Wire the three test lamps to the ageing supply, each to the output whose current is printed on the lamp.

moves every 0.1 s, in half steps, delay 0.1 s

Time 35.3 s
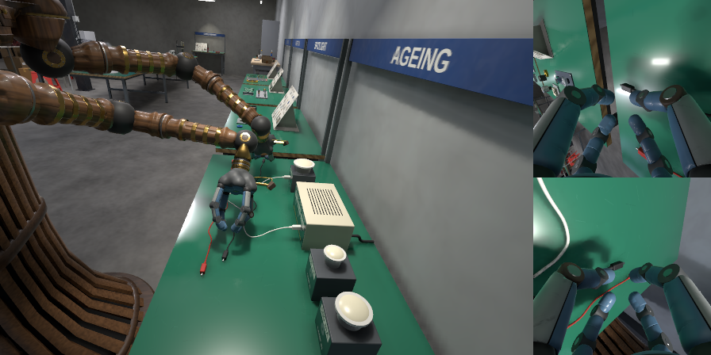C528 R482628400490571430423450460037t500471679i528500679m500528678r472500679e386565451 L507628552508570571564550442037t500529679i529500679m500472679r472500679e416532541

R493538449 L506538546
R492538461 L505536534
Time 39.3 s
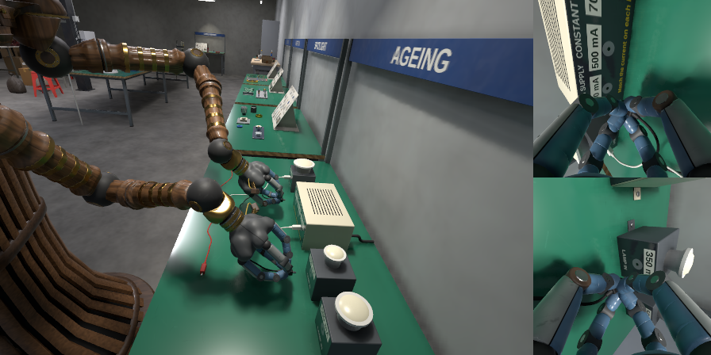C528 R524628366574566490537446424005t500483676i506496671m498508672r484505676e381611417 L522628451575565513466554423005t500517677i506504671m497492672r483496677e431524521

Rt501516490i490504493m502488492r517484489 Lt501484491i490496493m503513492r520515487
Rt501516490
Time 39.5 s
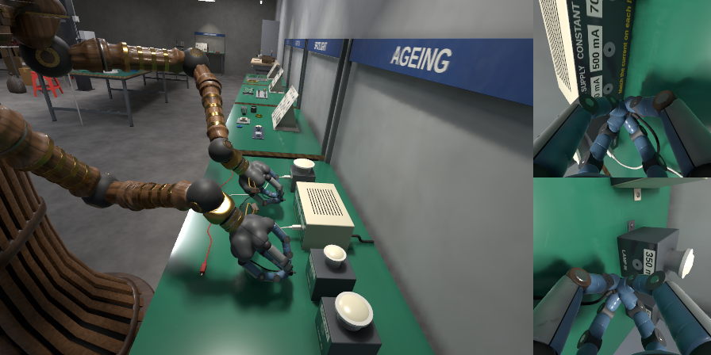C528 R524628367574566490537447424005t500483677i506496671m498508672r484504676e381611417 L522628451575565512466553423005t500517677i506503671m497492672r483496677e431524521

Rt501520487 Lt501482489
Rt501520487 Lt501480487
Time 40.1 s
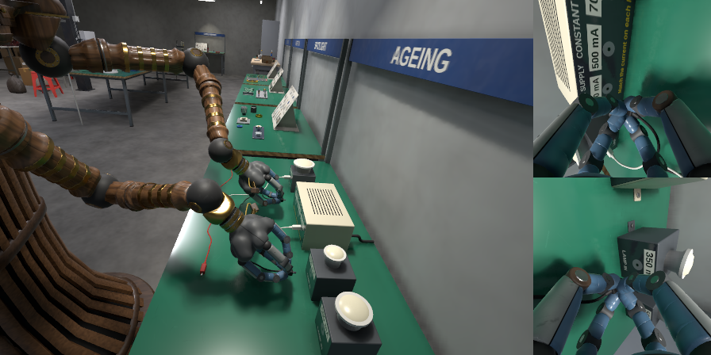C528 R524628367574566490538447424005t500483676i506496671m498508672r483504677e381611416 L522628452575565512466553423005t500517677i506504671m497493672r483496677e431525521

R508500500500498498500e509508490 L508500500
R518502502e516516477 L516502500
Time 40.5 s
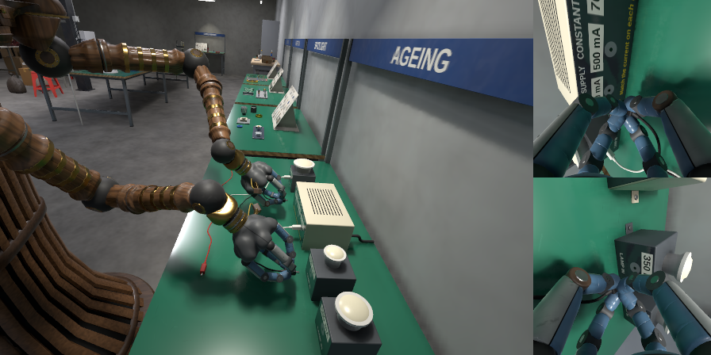C528 R527629367575566491538447425005t500483676i506496671m498508672r483504677e383614413 L526629451575566512465553423005t500517677i506504671m497493672r483496677e432525520

R520502501500498498500e518514473 L521502499
R518500502e516514475 L516500500
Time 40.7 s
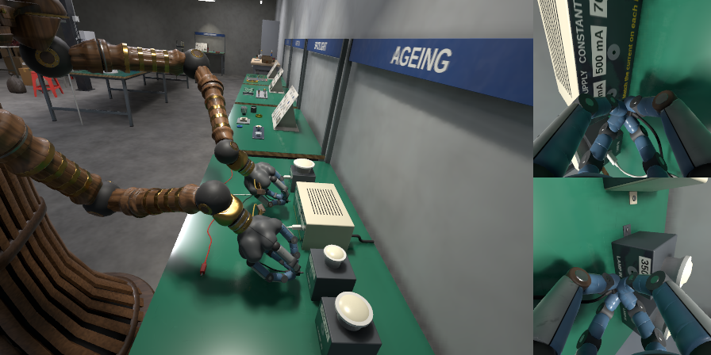C528 R530629368575566491539447425005t500483676i506496671m498508672r483504677e385615410 L528629451575566512465553423005t500517677i506504671m497493672r483496677e432526519

R516498502t501520487e518512475 L516498500
R515498499500498500500t501520487e517510479 L516498500
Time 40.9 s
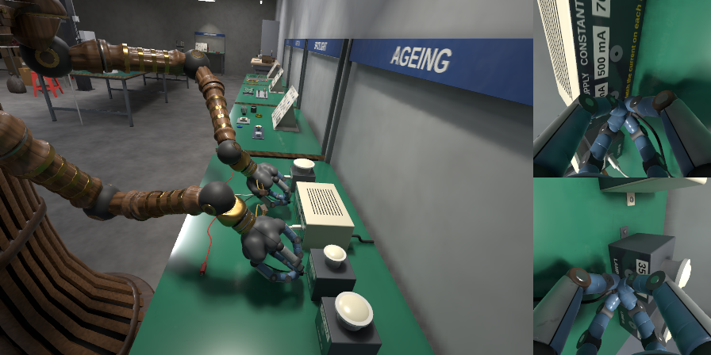C528 R532629368575566492539447425005t500483676i506496671m498508672r483504677e387617407 L530629452575566512465553423005t500517677i506504671m497493672r483496677e433526518

R513500499t501519488r519486489e517504488 L513498497
R513500499t501519488 L513498499
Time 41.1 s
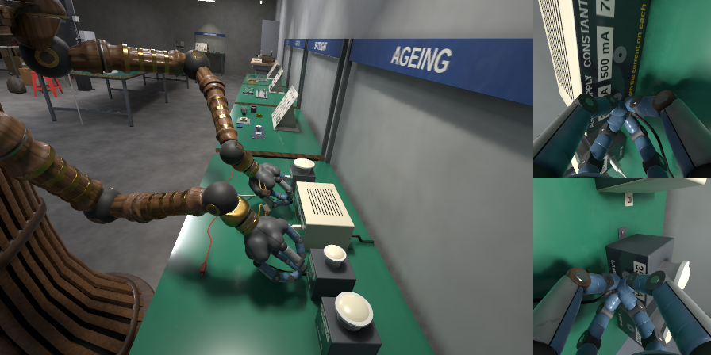C528 R534629368575566492539447425005t500483676i506496671m498508672r483504677e388617406 L532629451575566512465553423005t500517677i506504671m497493672r483496677e433526517

R511498498t501520487 L510498500t501482489m503513491r520515487
R513500499t501522485i486504490m503485489r523486485 L512500501t501480487i486496490m503516489r524514485
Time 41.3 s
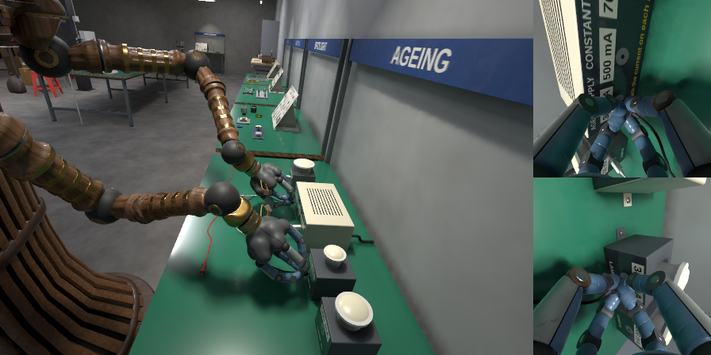C528 R534629368575566492539447425005t500483676i506496671m497508672r482504677e389617406 L533629451575566511465553423005t500517677i506504671m497493672r483496677e433526517

R515504499t501524484i483504488m503482487r526486482 L516502502t501477484i483496487m503519485r527514481
R517504498t501524484i481504485m503479484r530486479 L518502502t501475483i480496484m503522483r530514478
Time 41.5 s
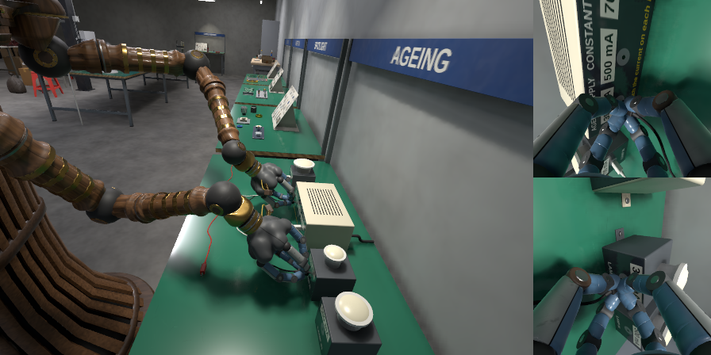C528 R535629368575566492540447425005t500483676i506496670m497508671r482504677e390617406 L533629451574566511465553423005t500517677i506504671m497493672r482497677e434526516

R517504498t501522485 L518502502t501477484
R517506498t501522485 L520504503t501477485m503518487r531515478
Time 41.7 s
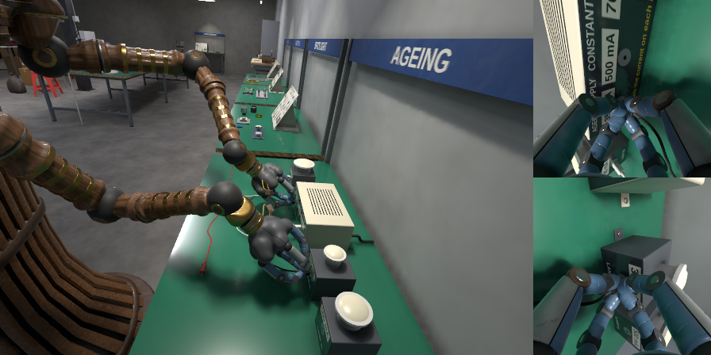C528 R536629368574566492540447425004t500483676i505496670m497507671r482503677e391617406 L534629451574566511465553423004t500517677i506504671m497493672r483497677e434526516

R513504499t500521487r533497477 L514504501t501477485m503522484r530514479
Lt500478485r533503476
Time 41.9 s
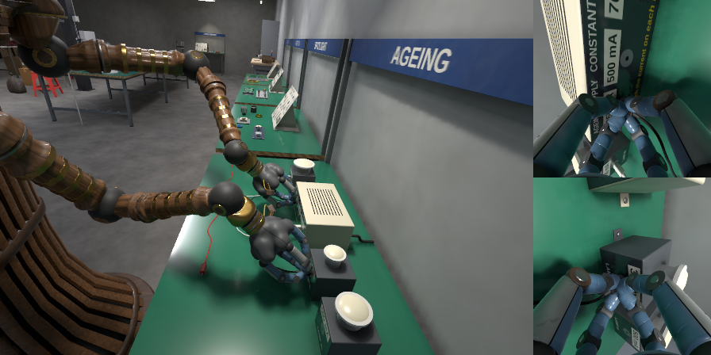C528 R536629368574566492540447425004t500483676i505496670m497507671r482503677e392617406 L535629451574566511465553423004t500517677i506504671m497493672r483497677e434526516

hold
hold
R504504499 L506504501
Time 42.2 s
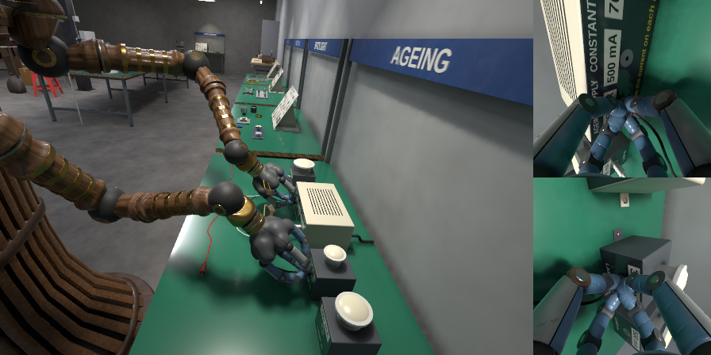C528 R536629368574566492540447425004t500483676i505496670m497507671r483504677e392617406 L535629451574566511465553423004t500517677i506504670m497493672r483496677e434527516

R499504498 L500504502
R496504499 L496504501
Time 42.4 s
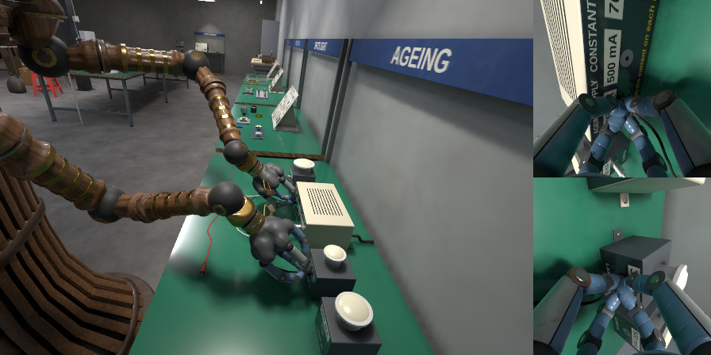C528 R536629368575566492539447425005t500483676i505496670m497508671r483505676e391617406 L535629451575566511465553423005t500517676i506503671m497493672r483495677e434527516

R494502499 L494504501
hold
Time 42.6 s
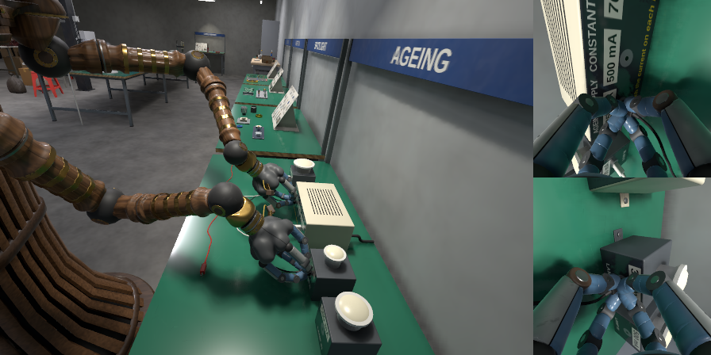C528 R536629368575566492539447425005t500484676i506497670m498508672r484506677e390618405 L534629451575565511465553423005t500517676i506503671m497492672r483495677e434527516

R497502497
hold
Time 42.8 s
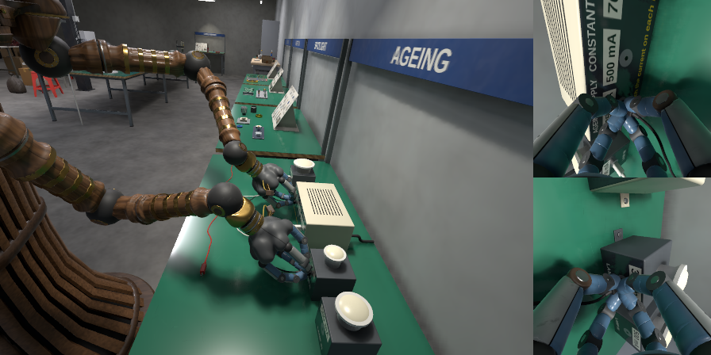C528 R536629368575566492539446425005t500484676i506497670m498508672r484506677e390618405 L534629451575565512465553423005t500517676i506503671m497492672r483495677e434527516

hold
R499502498t500511494i490502494m501489493r517496490 L498502501t500489494i490498493m501512492r517503490
R500502498t500500499i499500500m500499500r501500500 Lt500501500i499500500m500501500r501500500
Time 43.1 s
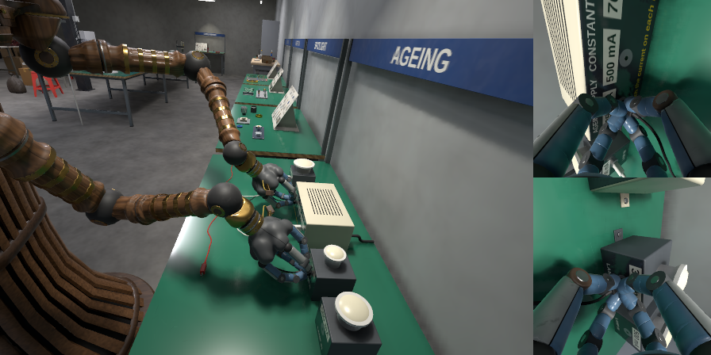C528 R536629368575566492539446425005t500483676i506497670m498508672r484506677e390618405 L534629451575565511465553423005t500517677i506503671m497492672r483495677e434527517

Rt500499500i501500500m500501500r499500500 L500502502i501500500m500499500r499500500
Rt500499500i502500500m500502500r499500500 L500502502t500501500i502500500m500498500r499500500
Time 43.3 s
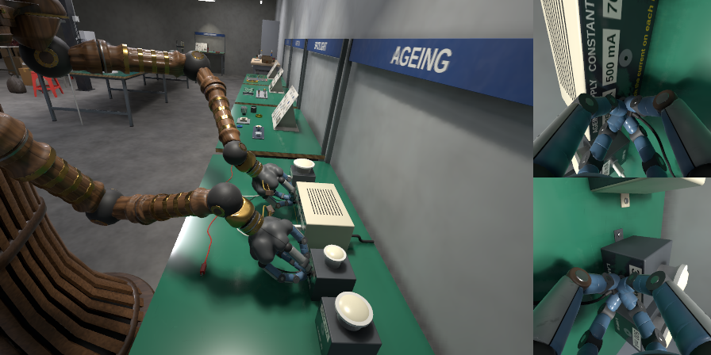C528 R536629368575566492539447425008t500482677i507496671m498510673r482506678e390618405 L534630451575565511465553423008t500519677i507504672m497491673r481494678e434527516

Rt500499499i502501499m500502499r499499499 Lt500501499i502499499m500498499r499501499
Rt500498500i502501500m500502500r498499499 Lt500502500i502499500m500497500r498501499
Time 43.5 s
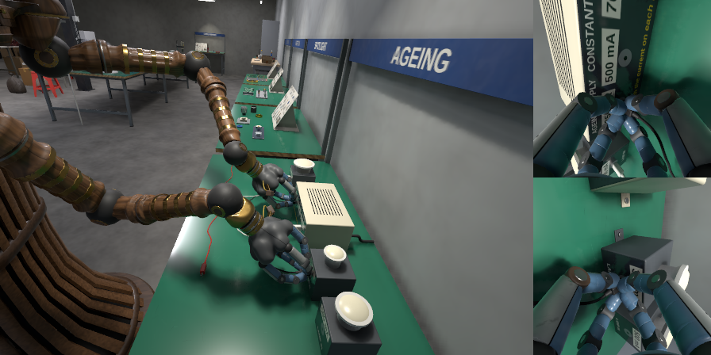C528 R536630368575566492539447425010t500481677i508496671m498511672r481506678e390618405 L534630451575565511465553423010t500520677i508504671m497490672r480494678e434527516

Rt500492501i512502504m501510503r493497500 Lt500508500i512498503m501488503r493503500
R494496499t500490502i515502506m502513505r492496501 L494496501t500510501i515497506m502486505r493503501
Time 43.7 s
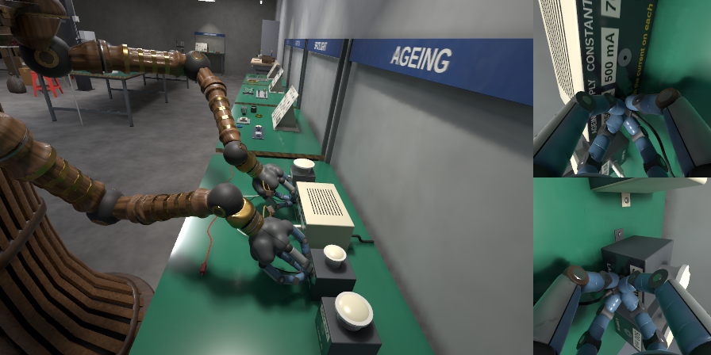C528 R536630368575566492539447425016t500478677i511497672m498513673r479505677e390618405 L534630452575566512465553423016t500522677i511503672m497487673r479496677e433527517

R477484503500504500500i515502506m502513505r493496502e488492516 L474482504500496500500i515498506m502487505r493503502
R457470509500510500500t500497501i515503506m501509504e473488529 L454466512500490500500t500502501i514497506m502491503r496503501
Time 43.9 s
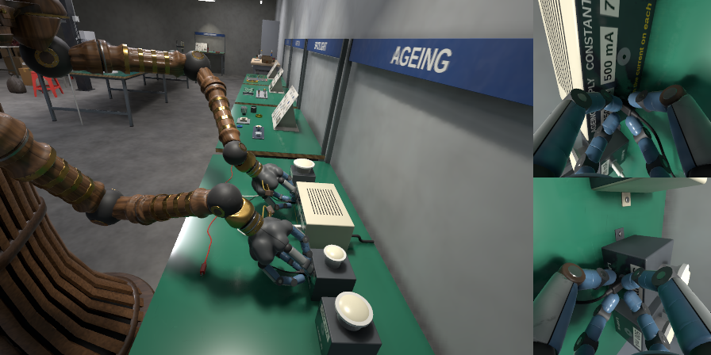C528 R534628368575566491538447425032t500471678i521498676m499522676r474502678e388617406 L532628452574566512466553422032t500529678i521501676m499477677r474498678e433526518

R432462519500522500500i509502503m501506502r498498501e452476548 L434462536500480500500i508499503m501495502
R416462526501534502500t500501500i504501501e434460571 L423466560501470502500t500499501i504499501m501497501
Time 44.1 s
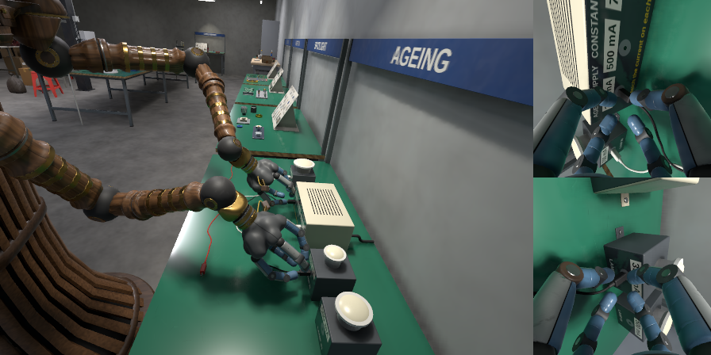C528 R527625369574566486533447422036t500471679i528500678m500527678r472501679e383616411 L525624456573566517471553420036t500529678i528500678m500473678r472499678e431523521

R417470532501542504500r499499500e435442586 L425472577500462502500m500498501
R425480530499548504500 L431480585500456502500
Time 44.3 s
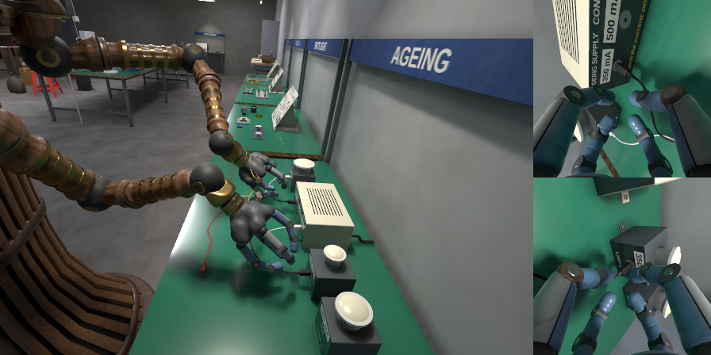C528 R518621372571566476521448417037t500471679i529500678m500528678r472500679e375610419 L516621465570566527482553417037t500529679i529500678m500472678r472500678e428520526

R432488529499550504500 L437490588501454502500
R434494528499548504500 L440492589501452502500
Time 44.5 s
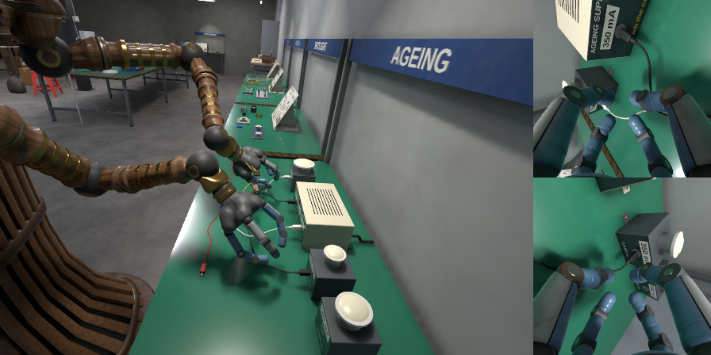C528 R510620375565567464506448415037t500471679i529500678m500528678r472500679e368603427 L509620475564567538496552415037t500529679i529500678m500472679r472500678e426520529

R434496528499548504500 L440496591499452504500
R434498528501550502500 L438498590499452504500
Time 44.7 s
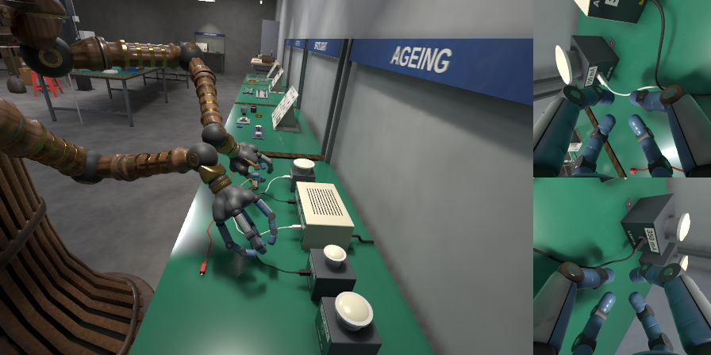C528 R503620378557568453491448415037t500471679i529500678m500528678r472500679e364596433 L502619486556568548511551415037t500529679i529500678m500472679r472500678e423521533

R436502528501550502500 L436502592500452502500
R436504528499548504500 L438506592500452502500
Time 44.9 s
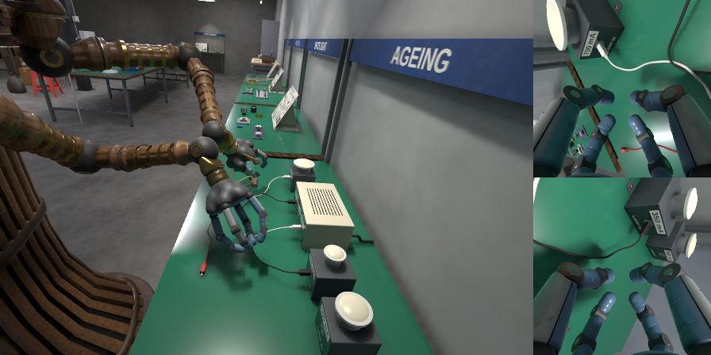C528 R495620381547569444476449417037t500471679i529500678m500528678r472500679e361591437 L495619496546569556525551418037t500529679i529500678m500472679r472500678e419522537

R436506526500548502500 L440508593501454502500
R436508526501548502500 L440508591500454502500
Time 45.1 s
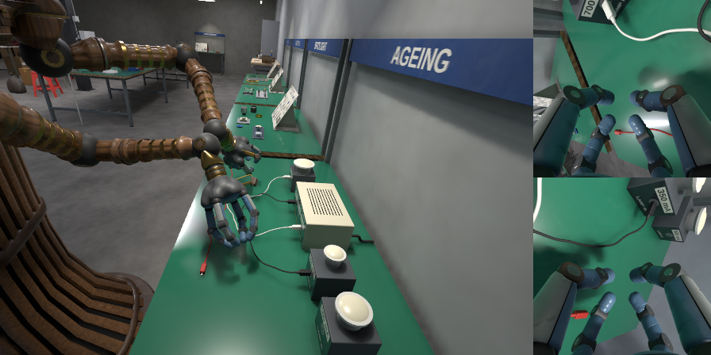C528 R488621384536569437462449423037t500471679i529500678m500528678r472500679e360587440 L488620507535569563538551423037t500529679i529500678m500472679r472500678e416523541

R434508526501548502500e512474519 L438508590500452502500
R435510524501548502500e515478516 L440510591500454502500
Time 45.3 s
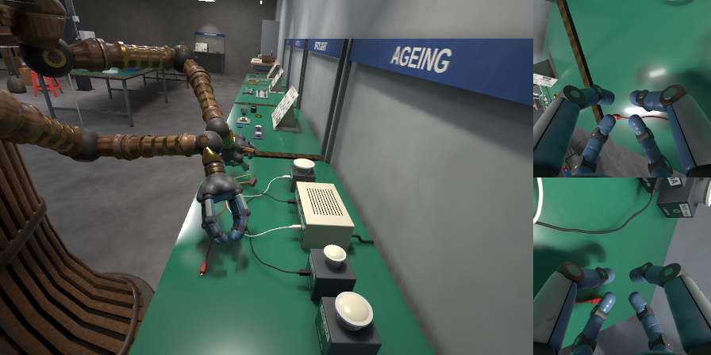C528 R480622386524569432449449430037t500471679i529500678m500528678r472500679e360585442 L481621518523570568551550431037t500529679i529500678m500472679r472500678e411525546

R442510521501544502500 L443512585500456502500
R448510519501540502500 L447510578500460502500
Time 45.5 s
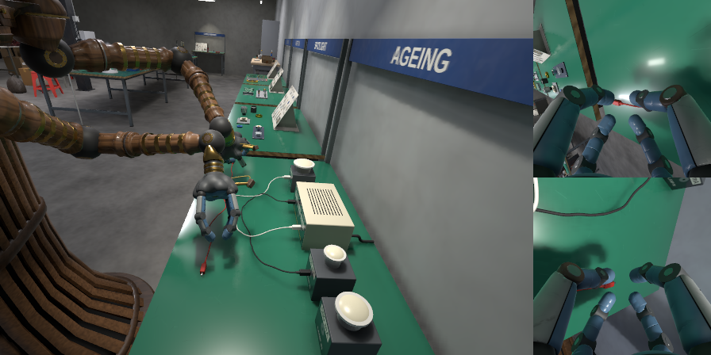C528 R473623389513570430439450439037t500471679i529500678m500528678r471500679e360582443 L474623528512570570562550440037t500529679i529500678m500472679r472500678e407527550

R461508516502530500500 L460508557500470502500
R473504510502520500500 L473504537500480500500e480516514
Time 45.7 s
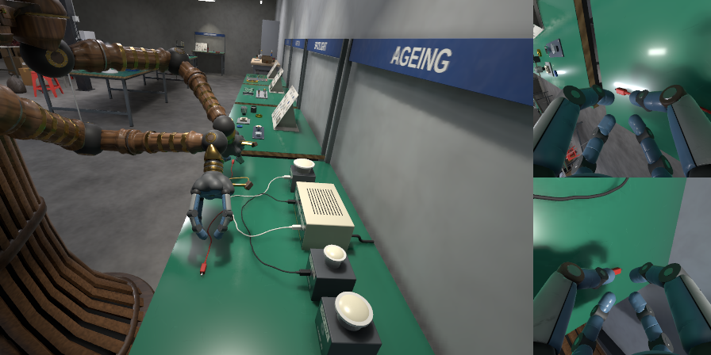C528 R469624391505570429432450447037t500471679i529500678m500528678r471500679e361580445 L469624535503571571568550447037t500529679i529500678m500472679r472500678e403528552

R485502503501512502500 L486500515e490512506
R494500499500504502500 L495498503e498506501
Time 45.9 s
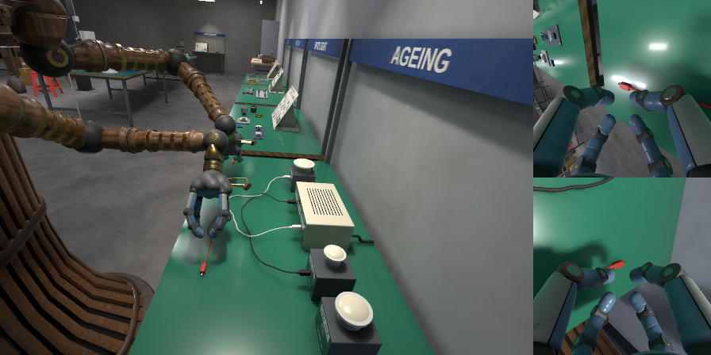C528 R467624392501570429430450450037t500471679i529500678m500528678r471500679e362579445 L467624537500571571571550450037t500529679i529500678m500472679r472500678e401529554

hold
hold
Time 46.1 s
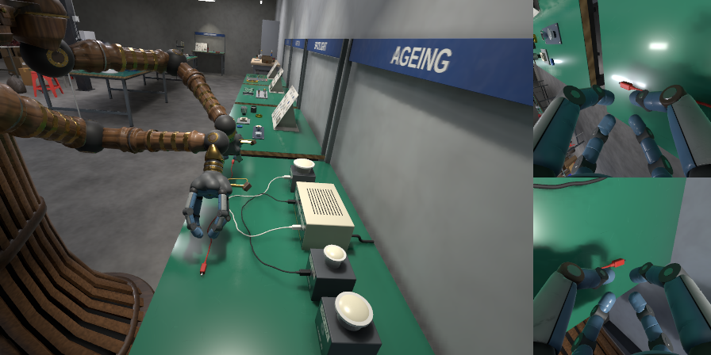C528 R467624392501570429430449450037t500471679i529500678m500528678r471500679e362580445 L467625537500571571570550450037t500529679i529500678m500472679r472500678e401529554

hold
hold
R500510482 L501508515
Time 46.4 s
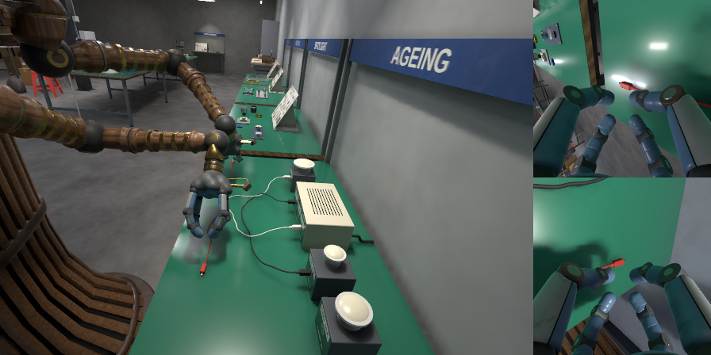C528 R467624392500570429430449450037t500471679i529500678m500528678r471500679e362579445 L467624537500571571570550450037t500529679i529500678m500472679r472500678e401529554

R503520462502502500500 L501518533500498500500
R504530448 L501528548
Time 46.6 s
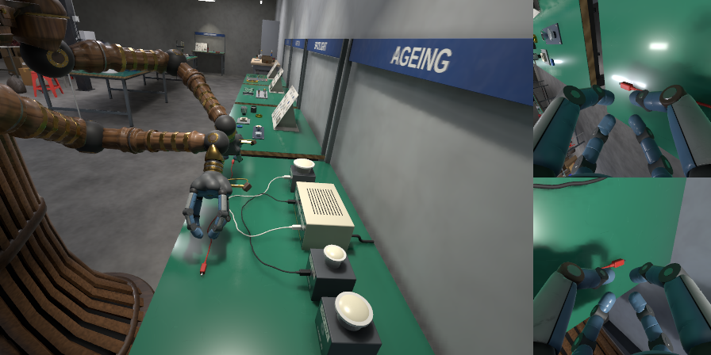C528 R467626389500570429430449450037t500471679i529500678m500528678r471500679e363581444 L467626540500571571571550450037t500529679i529500678m500472679r472500678e400530555

R503536441502502499500 L502534554
R500540447 L501538548
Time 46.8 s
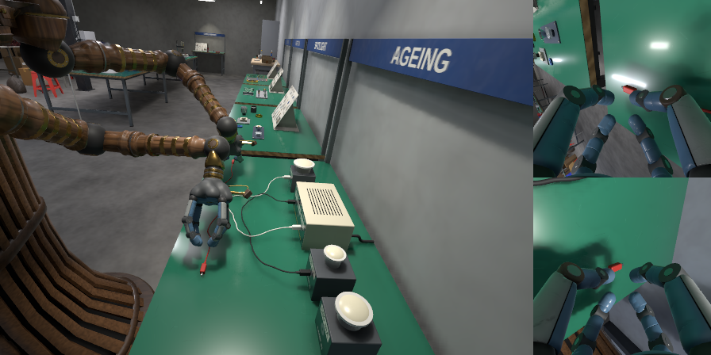C528 R468630383499571429429450450037t500471679i529500678m500528678r471500679e365583443 L468630546499571571571550451037t500529679i529500678m500472679r472500678e398531556

R499538461e506528481 L498538534
R497532477 L498532518
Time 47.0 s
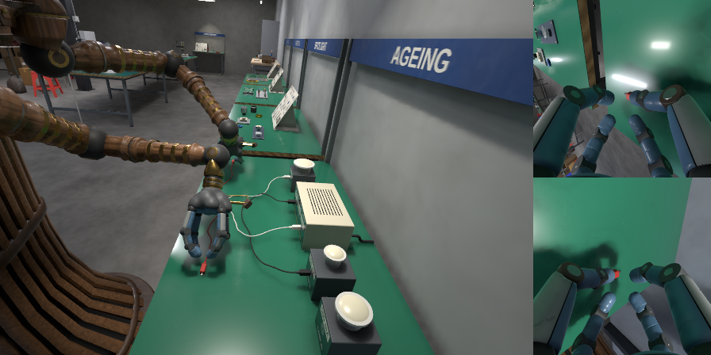C528 R468634378499571430429450451037t500471679i529500678m500528678r471500679e365586441 L468634551499571571571551451037t500529679i529500678m500472679r472500678e397533556

R499524487 L499522506
R499514494 L498510500
